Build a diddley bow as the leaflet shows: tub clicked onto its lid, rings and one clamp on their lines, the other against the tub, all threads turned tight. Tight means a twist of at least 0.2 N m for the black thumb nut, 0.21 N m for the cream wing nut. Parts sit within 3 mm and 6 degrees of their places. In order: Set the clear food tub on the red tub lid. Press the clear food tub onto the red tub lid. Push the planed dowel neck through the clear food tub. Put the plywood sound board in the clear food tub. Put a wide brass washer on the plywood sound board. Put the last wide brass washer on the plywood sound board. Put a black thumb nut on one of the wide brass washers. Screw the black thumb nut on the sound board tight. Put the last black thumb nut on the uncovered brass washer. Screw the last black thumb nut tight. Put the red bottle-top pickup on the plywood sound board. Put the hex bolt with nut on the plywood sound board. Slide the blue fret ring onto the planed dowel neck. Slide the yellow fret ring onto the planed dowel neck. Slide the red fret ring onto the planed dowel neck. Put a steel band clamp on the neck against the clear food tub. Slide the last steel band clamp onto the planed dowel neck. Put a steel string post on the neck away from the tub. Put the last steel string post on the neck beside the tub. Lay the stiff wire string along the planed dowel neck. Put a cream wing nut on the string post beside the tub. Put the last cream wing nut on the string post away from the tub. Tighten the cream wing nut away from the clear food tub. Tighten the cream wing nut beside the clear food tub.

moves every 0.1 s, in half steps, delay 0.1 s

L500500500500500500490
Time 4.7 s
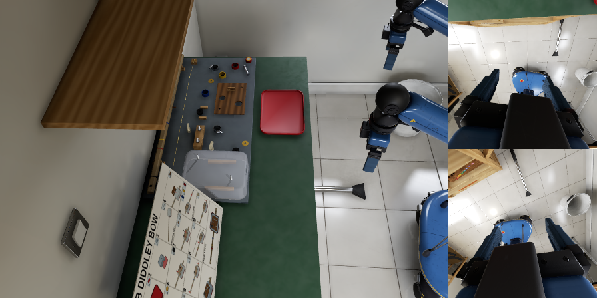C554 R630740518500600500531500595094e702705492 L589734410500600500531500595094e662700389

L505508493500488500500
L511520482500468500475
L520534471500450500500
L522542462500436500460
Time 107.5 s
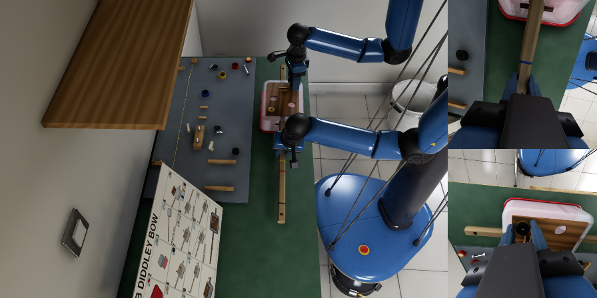C554 R548766518500600500518500402035e626717502 L530776445486595528598517490023e614716404

R500500500500474500500
R500498500500426500500
R500498500500396500500
R500500500500388500500
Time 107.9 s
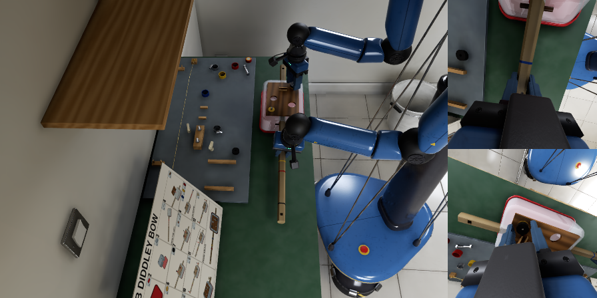C554 R548766518500600500561500421035e626717502 L530776445486595528598517490023e614716404

R500500500500386500500
R500500500500386500500
R500500500500386500500
R500500500500386500500
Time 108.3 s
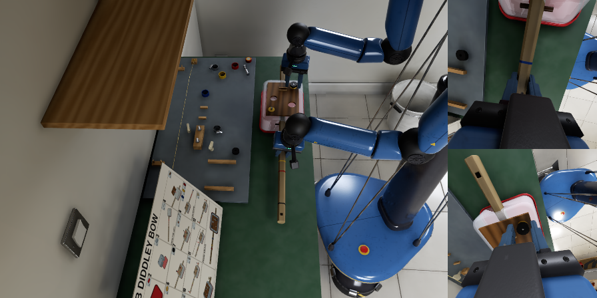C554 R548766518500600500600500496035e626717502 L530776445486595528598517490023e614716404

R500498500500386500500
R500498500500386500500
R500500500500386500500
R502500500500386500500
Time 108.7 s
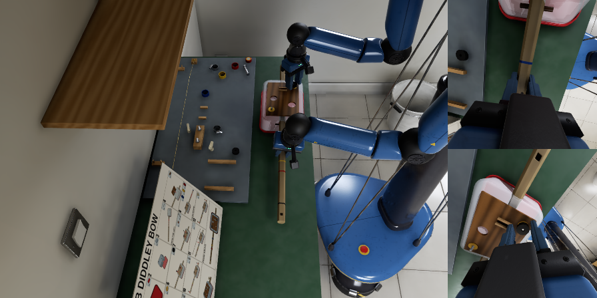C554 R548766518500600500567500574035e626717502 L530776445486595528598517490023e614716404

R502500500500386500500
R500500500500386500500
R500500500500386500500
R500498500500386500500
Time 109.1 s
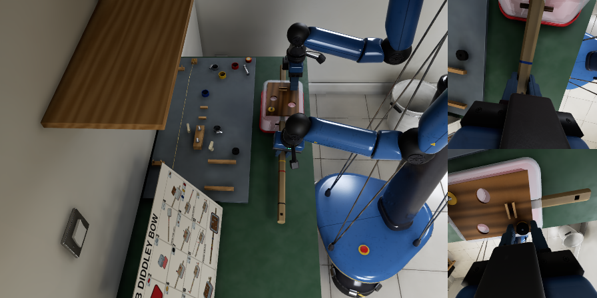C554 R548766518500600500487500599035e626717502 L530776445486595528598517490023e614716404

R500498500500386500500
R500500500500386500500
R500500500500386500500
R500500500500386500500
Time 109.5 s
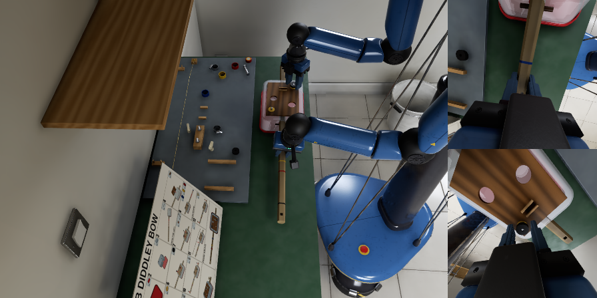C554 R548766518500600500415500553035e626717502 L530776445486595528598517490023e614716404

R500498500500386500500
R500498498500386500500
R500500498500386502500
R500500500500386502500
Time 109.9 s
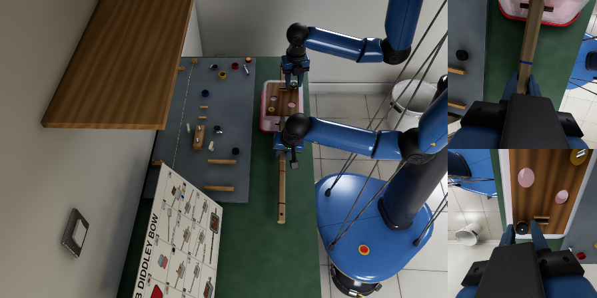C554 R548766518500600500405500470035e626717502 L530776445486595528598517490023e614716404

R502500500500412500485
R500500500500458500500
R500500500
hold
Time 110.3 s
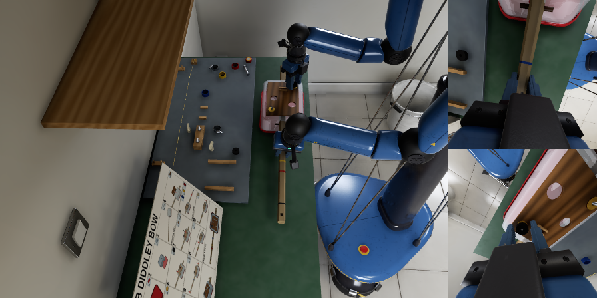C554 R548766518500600500424500435034e626717502 L530776445486595528598517490023e614716404

R500498500500500500500
hold
hold
R500498500500500500495
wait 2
R502500500500548500500
R502500500500598500500
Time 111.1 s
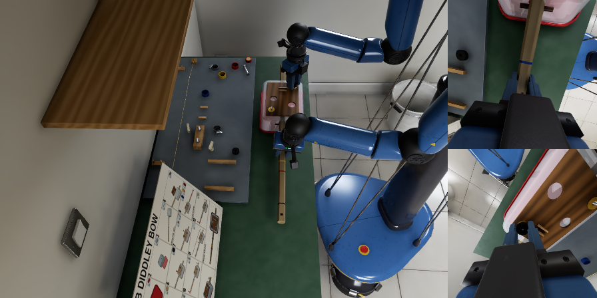C554 R548766518500600500421500438025e626717502 L530776445486595528598517490023e614716404

R500500500500612500500
R500500500500612500500
R500500500500614500500
R500500500500614500500
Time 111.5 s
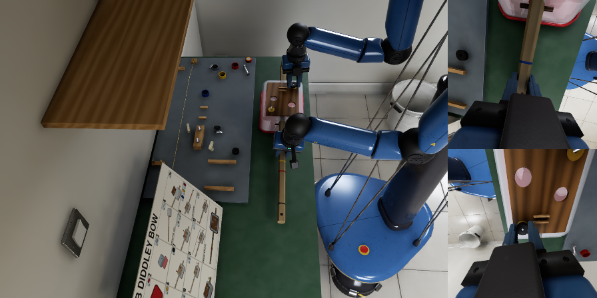C554 R548766518500600500402500519025e626717502 L530776445486595528598517490023e614716404

R500500500500616500500
R500500500500616500500
R500500500500614500500
R500500500500614500500
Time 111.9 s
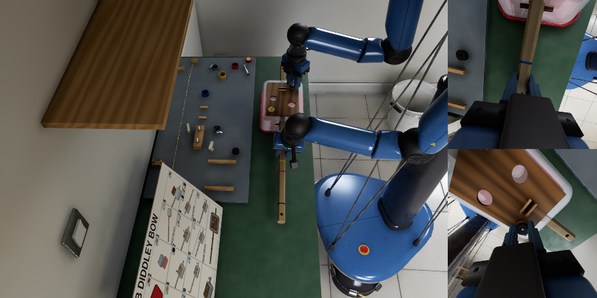C554 R548766518500600500442500582025e626717502 L530776445486595528598517490023e614716404

R500500500500614500500
R500500500500614500500
R500500500500614500500
R500500500500614500500
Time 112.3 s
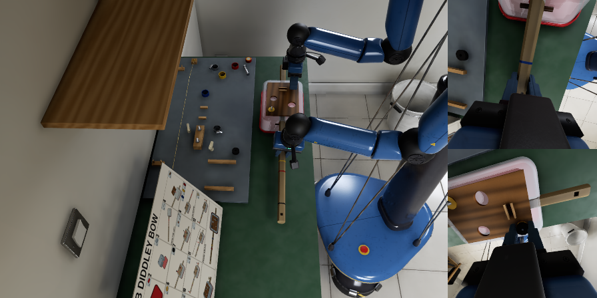C554 R548766518500600500525500597025e626717502 L530776445486595528598517490023e614716404

R500500500500614500500
R500500500500614500500
R500500500500614500500
R500500500500616500500
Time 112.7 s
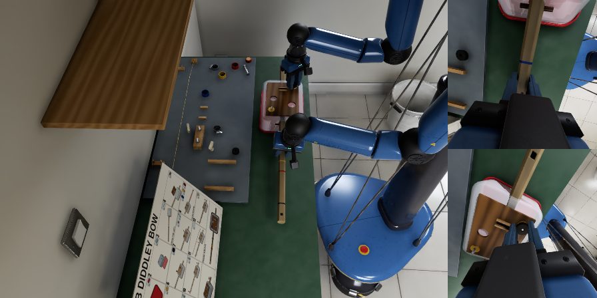C554 R548767518500600500594500533025e626717502 L530776445486595528598517490023e614716404

R500500500500614500500
R500500500500614500500
R500500500500614500500
R500500500500614500500
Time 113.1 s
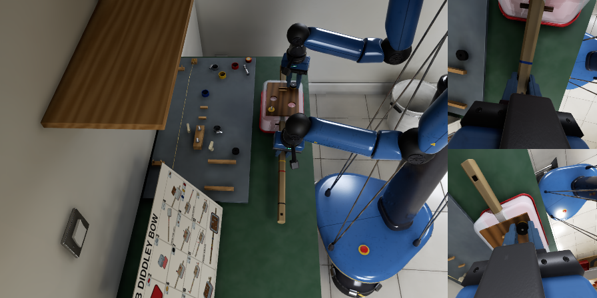C554 R548767518500600500586500449025e626717502 L530776445486595528598517490023e614716404

R500502500500614500500
R500502500500608500500
R500500500500566500500
R500500500500522500500
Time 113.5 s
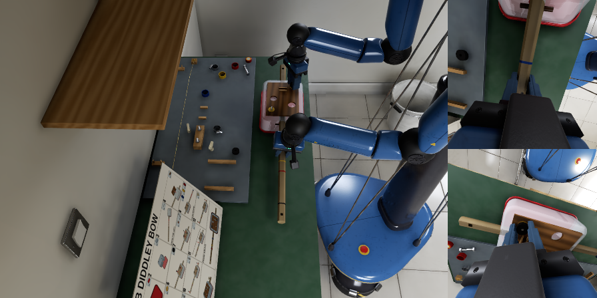C554 R548767518500600500523500403025e626717502 L530776445486595528598517490023e614716404

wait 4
R500502500
hold
hold
R500500500
hold
hold
hold
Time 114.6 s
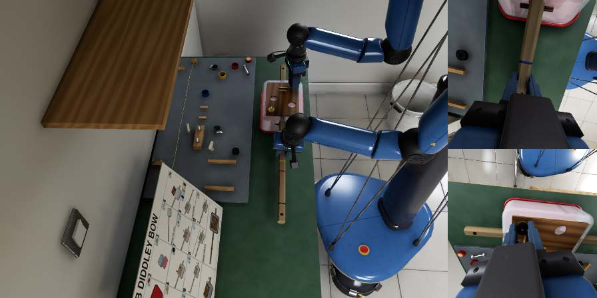C554 R548767518500600500519500402025e626717502 L530776445486595528598517490023e614716404

R500500500500500500510
hold
hold
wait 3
R500500500500482500500
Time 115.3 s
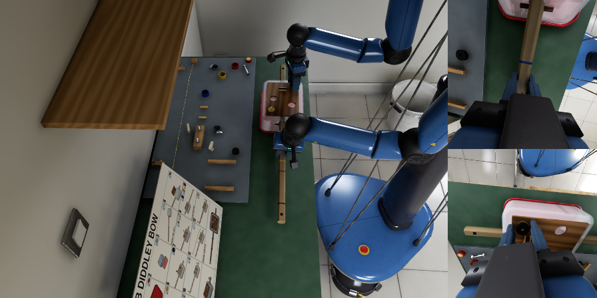C554 R548767518500600500519500402035e626717502 L530776445486595528598517490023e614716404

R500502500500438500500
R500502500500402502500
R500502500500388502500
R500500500500386500500
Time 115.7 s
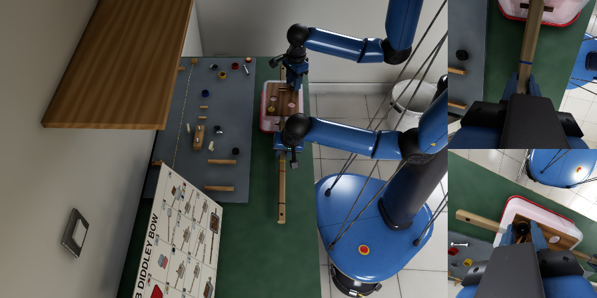C554 R548767518499600500566500425035e626717502 L530776445486595528598517490023e614716404

R500500500500386500500
R500500500500386500500
R500500500500386500500
R502500500500386500500
